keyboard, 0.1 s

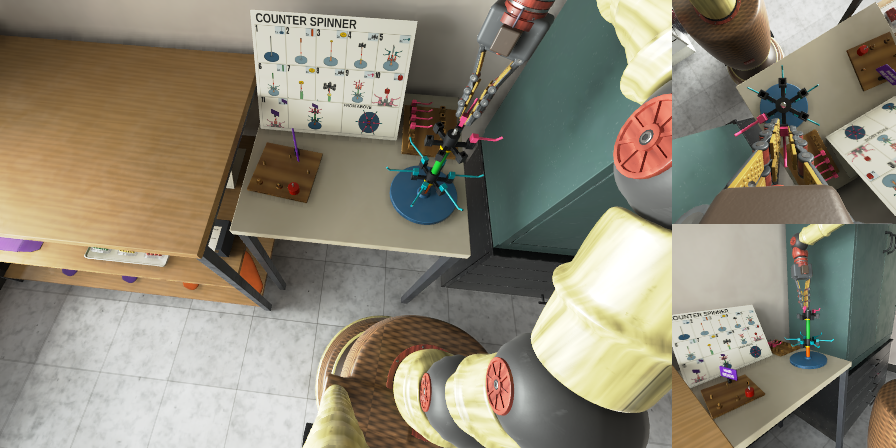R 269 458 465, -12 98 -16, -82 0 57, 12. Base. Camera 731, 0 91 42, 100 0 0

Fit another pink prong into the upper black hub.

> f4 x12
